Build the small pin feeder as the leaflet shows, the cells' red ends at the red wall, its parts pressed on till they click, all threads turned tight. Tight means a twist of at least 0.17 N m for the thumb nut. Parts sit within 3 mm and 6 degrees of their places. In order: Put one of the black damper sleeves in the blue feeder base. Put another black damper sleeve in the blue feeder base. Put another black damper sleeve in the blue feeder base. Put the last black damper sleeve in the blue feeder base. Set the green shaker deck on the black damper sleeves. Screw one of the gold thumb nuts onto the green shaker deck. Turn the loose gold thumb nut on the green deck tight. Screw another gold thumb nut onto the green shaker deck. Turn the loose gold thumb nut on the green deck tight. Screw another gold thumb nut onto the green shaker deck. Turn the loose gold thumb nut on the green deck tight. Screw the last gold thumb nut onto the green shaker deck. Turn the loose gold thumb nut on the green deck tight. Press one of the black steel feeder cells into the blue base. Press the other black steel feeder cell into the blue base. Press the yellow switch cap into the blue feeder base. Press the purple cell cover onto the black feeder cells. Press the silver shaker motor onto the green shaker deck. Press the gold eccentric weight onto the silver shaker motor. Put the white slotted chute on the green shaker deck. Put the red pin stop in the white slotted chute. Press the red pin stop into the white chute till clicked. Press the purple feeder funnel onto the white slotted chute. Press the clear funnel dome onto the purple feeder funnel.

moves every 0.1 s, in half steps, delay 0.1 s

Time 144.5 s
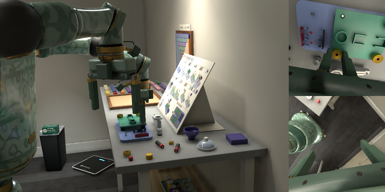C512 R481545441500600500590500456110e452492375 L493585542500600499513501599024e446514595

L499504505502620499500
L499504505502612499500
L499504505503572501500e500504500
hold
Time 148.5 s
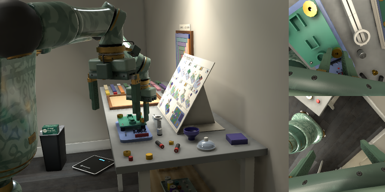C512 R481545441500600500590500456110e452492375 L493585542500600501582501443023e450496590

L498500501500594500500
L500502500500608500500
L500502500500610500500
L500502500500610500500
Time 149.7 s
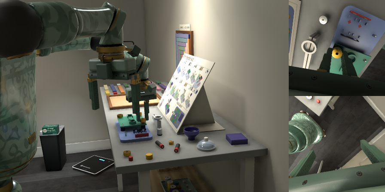C512 R481545441500600500590500456110e452492375 L493585543500600500401500489023e447508594

L498504497500610500500
L496504498500610500500
L496504498501610502500
L496504498501610502500
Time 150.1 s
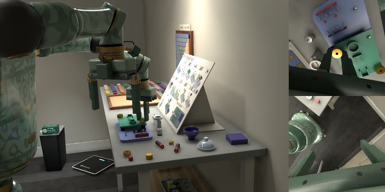C512 R482545441500600500590500456110e452492375 L494585542501600500425501566023e447510595

L495504499499610503500
L495504499499610503500
L495504499501610502500e498510501
L493504500501610502500
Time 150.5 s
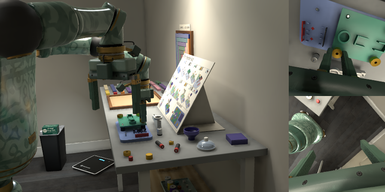C512 R482545441500600500590500456110e452492375 L494585542500600499498501600023e446513595

L493504500501610502500
L494504501501610502500
L494504501501602502500
L494504501501564502500
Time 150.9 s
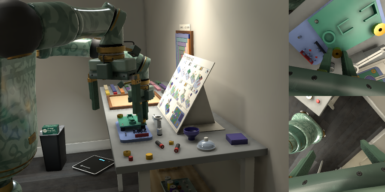C512 R481545441500600500590500456110e452492375 L494585542500600499571500570023e445517595

hold
L495504503501504502500
hold
hold
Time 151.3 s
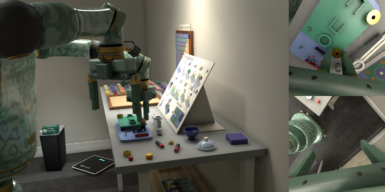C512 R481545441500600500590500456110e452492375 L494585542500600499578500562023e445517595

L495504503501486502510
L495504503501468502506
L494504501501436502500
L499498498500406500500e505484497
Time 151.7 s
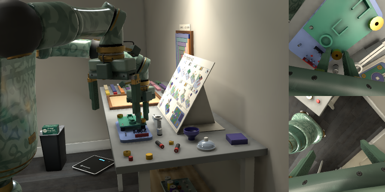C512 R481545441500600500590500456110e452492375 L493586542499600500560501580029e445517596

L499498498500392500500
L500498500500390500500
L499500498500390500500
L500498500502390499500
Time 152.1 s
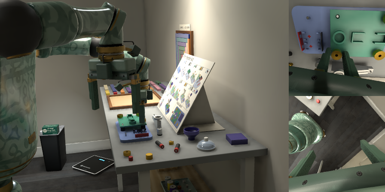C512 R481545441500600500590500456110e452492375 L493586542500600499482501598029e446514595

L500498500500390500500e505482497
L499498498500390500500
L499498498500392500500
L498498501499392498500
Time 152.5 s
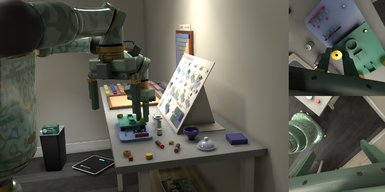C512 R481545441500600500590500456110e452492375 L493586542500600500415500553029e447510595

L500498500499390498500
L498500497500390500500e507480493
L498498497500390500500
L499498498500390500500
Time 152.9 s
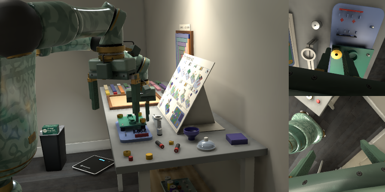C512 R481545441500600500590500456110e452492375 L493586542501600500404501473029e448506594

L499500498498390501500
L499498498497390499500
L499498498499390498500
L498498501500390500500e506478491
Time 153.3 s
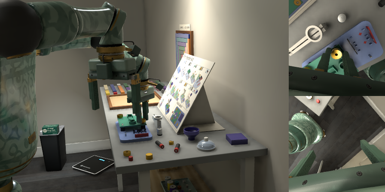C512 R481545441500600500590500456110e452492375 L493586542501600500455500411029e448504593

L498498501500390500500
L499498498500390500500
L499498498498390501500
L500498500497390499500
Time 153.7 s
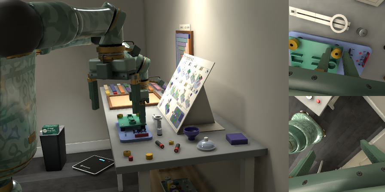C512 R481545441500600500590500456110e452492375 L493586542500600500536501407029e450499591

L500498500499390498500e507478489
L499500498500398500500
L499498498500436500500
hold
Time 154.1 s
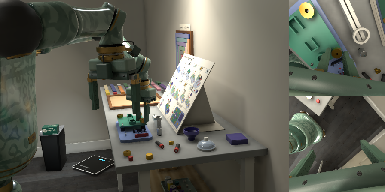C512 R481545441500600500590500456110e452492375 L493586542500600500587500451029e451495589

hold
hold
L499500498500512500471
L498500501500530500500
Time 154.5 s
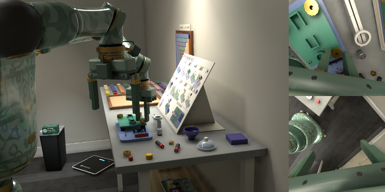C512 R481545441500600500590500456110e452492375 L493586542500600501586501449024e451496589

L500500500500564500500
L500500500500594500500
L500502500500608500500
L500502500500610500500
